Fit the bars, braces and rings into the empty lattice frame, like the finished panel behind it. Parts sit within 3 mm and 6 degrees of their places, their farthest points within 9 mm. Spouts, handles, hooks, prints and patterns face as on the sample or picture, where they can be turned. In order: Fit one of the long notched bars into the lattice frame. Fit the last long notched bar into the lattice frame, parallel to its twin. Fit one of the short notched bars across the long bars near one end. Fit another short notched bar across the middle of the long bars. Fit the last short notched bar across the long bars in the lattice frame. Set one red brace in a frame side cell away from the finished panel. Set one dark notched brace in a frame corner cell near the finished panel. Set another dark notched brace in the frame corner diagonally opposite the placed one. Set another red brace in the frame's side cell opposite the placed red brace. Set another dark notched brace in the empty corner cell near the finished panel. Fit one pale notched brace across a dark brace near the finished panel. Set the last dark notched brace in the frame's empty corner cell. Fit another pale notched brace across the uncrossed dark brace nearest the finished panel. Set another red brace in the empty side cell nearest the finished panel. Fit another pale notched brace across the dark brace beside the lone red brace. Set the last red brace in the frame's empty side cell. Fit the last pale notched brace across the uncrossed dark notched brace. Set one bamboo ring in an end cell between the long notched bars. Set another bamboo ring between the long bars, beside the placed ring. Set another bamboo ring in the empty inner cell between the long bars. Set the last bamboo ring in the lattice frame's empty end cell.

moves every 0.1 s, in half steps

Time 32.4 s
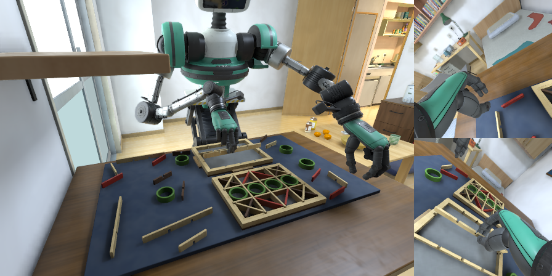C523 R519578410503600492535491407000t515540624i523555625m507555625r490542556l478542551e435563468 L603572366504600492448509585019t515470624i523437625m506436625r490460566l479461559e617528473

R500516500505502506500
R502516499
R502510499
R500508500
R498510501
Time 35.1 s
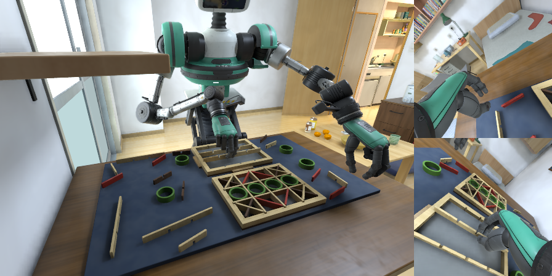C523 R519584410501600494533494406000t515541624i525554625m506555624r489543556l478542551e435563469 L603572367504600492448509585019t515470624i523437625m506436625r490460566l479461559e617528473

R498528504
hold
hold
hold
R498520504
R498524504
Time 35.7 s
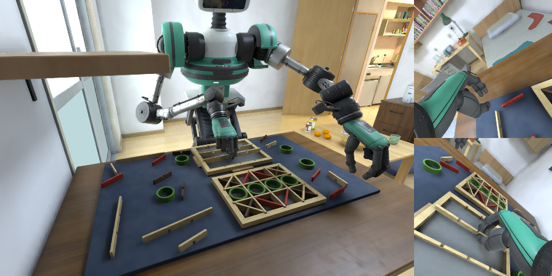C523 R519585410501600493533493406000t515541623i526554625m506555624r489543556l478542551e435563470 L603572367504600492448509585019t515470624i523437625m506436625r490460566l479461559e617528473

R497528505
R497526505
R497528505t504530484i495485493
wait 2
R498526504
R498524504t503522490i496488495m500488494
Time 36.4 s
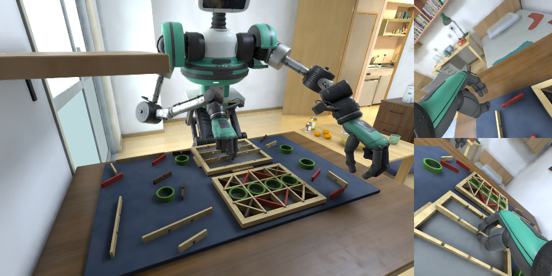C523 R519586411502600493533493406000t515542623i526555625m506556625r489543556l478542551e434563470 L603572367504600492448509585019t515470624i523437625m506436625r490460566l479461559e617528473

R498510501t501508497i498496498m500496498
R500496497t500499500i500501500m499500500
R500494497t500498500i500501500m499501500
Rt500499500i500502500m500501500
R500496500t500499500i500502500m500502500
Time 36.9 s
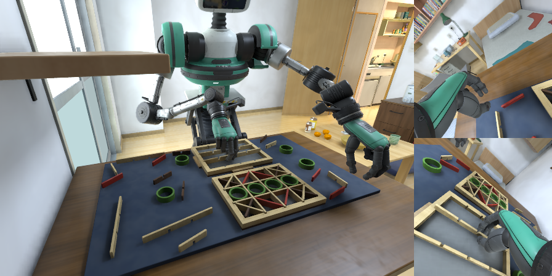C523 R519585410501600495533495406004t515539623i526558625m506558625r489543556l478542551e435563470 L603572366504600492448509585019t515470624i523437625m506436625r490460566l479461559e617528473

Rt500498500i500503500m500503500
hold
Rt500498500m500501500r500499501l500500501
R501496502t500497500i499501500r500498504l500499504
R501476502t500497501r500499504l500499503e499496487
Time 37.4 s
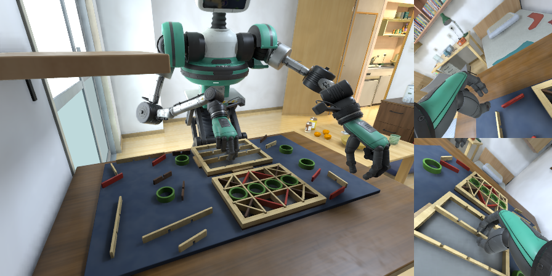C523 R519584410501600495533495406010t515536623i525560625m506560625r490541558l478541553e435563470 L603572366504600492448509585019t515470624i523437625m506436625r490460566l479461559e617528473

R501458502t500497501i498500500m501500500r500499507l501498505e507496481
R516466500l501500503
R533486501499500498500r500500504l500500503
R541498501r500500502l500500502
R542500503497500500500r500500502
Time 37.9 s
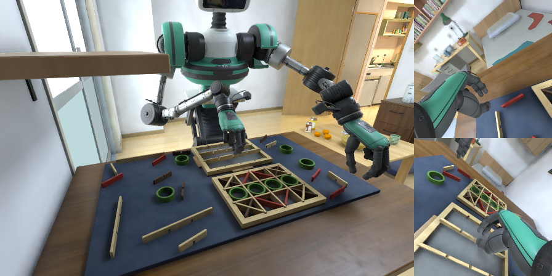C523 R524579410501600494533494406012t515533624i524560625m507560625r490541564l478540557e442564466 L603572366504600492448509585019t515470624i523437625m506436625r490460566l479461559e617528473

R541498504496500498500l501500501
R537500502r500499501l501500501
R523506501
R508512501
R500516503l500499501
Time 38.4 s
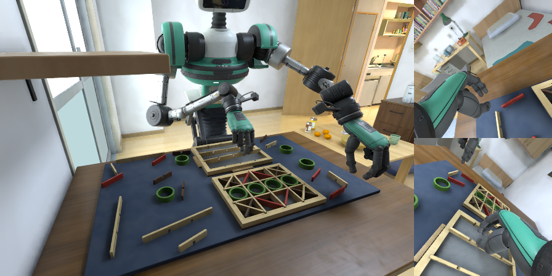C523 R532580411502600492533492406012t515533624i524560625m507560625r490540566l479540559e448565465 L603572366504600492448509585019t515470624i523437625m506436625r490460566l479461559e617528473

R497518503
R497524503
R497528503t501497501
hold
Rt501495501
Rt501494502
Rt501493502
R497514500
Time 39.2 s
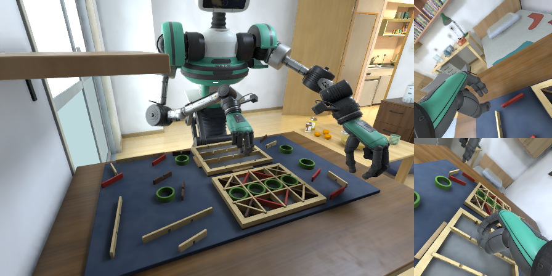C523 R532581412503600492533491406009t515537623i524560625m507560625r490540566l478539559e447565466 L603572367504600492448509585019t515470624i523437625m506436625r490460566l479461559e617528473

R497502500t501492502
R496486498t501488502i500503500m500503500
R488472489498506501500t501487502m500504500
R475466477498514501500t500498500i500503500
R456476462500524500500t499503499
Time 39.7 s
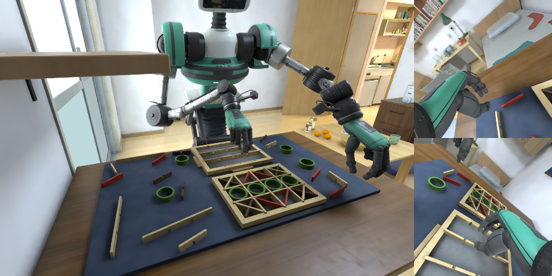C523 R530578410501600492530492405023t516525625i524563625m507563625r490540566l478539559e448565465 L603572366504600492448509585019t515470624i523437625m506436625r490460566l479461559e617528473

R441488448500532500500e489496491
R434496443500536500500e486496491
R434498441500538500500
R434500441500538500500t500501500
R436500442498536501500
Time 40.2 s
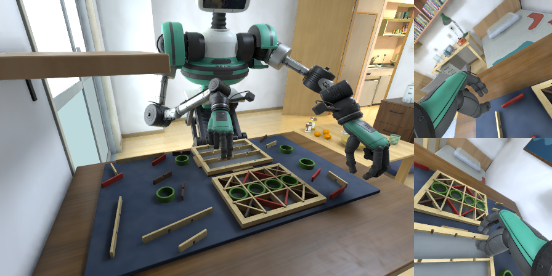C523 R514575396500600492500492400020t515529624i524564625m507564625r490540566l478539559e446564463 L603572366504600492448509585019t515470624i523437625m506436625r490460566l479461559e617528473

R434500443498536501500
R436500442498536501500
R436500442500536500500
R434498441500538500500e502490475
R434498441498538501500
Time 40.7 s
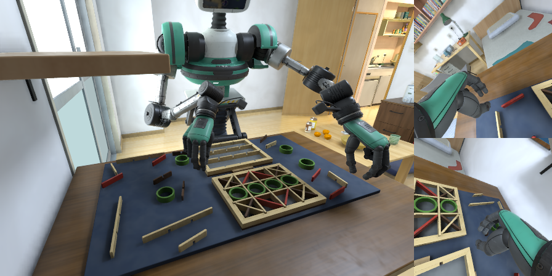C523 R495575378497600492463492407019t515530624i524564625m507564625r490540566l478539559e447562458 L603572366504600492448509585019t515470624i523437625m506436625r490460566l479461559e617528473

R434498443498536501500
R434500443500536500500
R436500442500536500500
R436500442498536501500
R436498442498536501500
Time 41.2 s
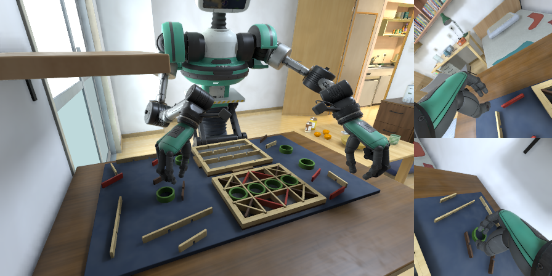C523 R479575364495600493437492423019t515530624i524564625m507564625r490540566l478539559e449559450 L603572366504600492448509585019t515470624i523437625m506436625r490460566l479461559e617528473

R436498442500536500500
R436498442500536500500
R434500441498538501500e509464452
R436500442498536501500
R434500443498536501500
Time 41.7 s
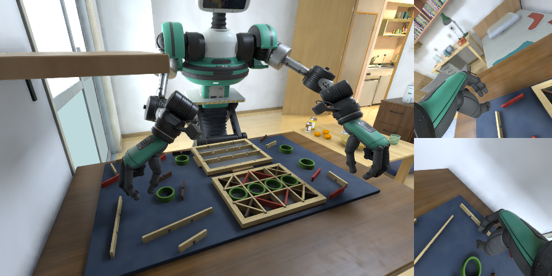C523 R459575347492600496413491451019t515530624i524564625m507564625r490540566l478539559e453550438 L603572366504600492448509585019t515470624i523437625m506436625r490460566l479461559e617528473

R435504445498536501500
R450512456500528500500
R467518468500518500500
R483514483498510501500
hold
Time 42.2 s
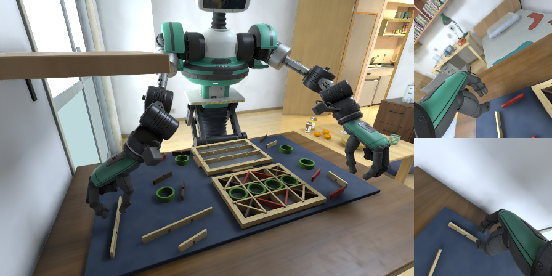C523 R448578337492600498404491472019t515530624i524564625m507564625r490540566l478539559e457539429 L603572366504600492448509585019t515470624i523437625m506436625r490460566l479461559e617528473

hold
hold
hold
R498510501
R500520503
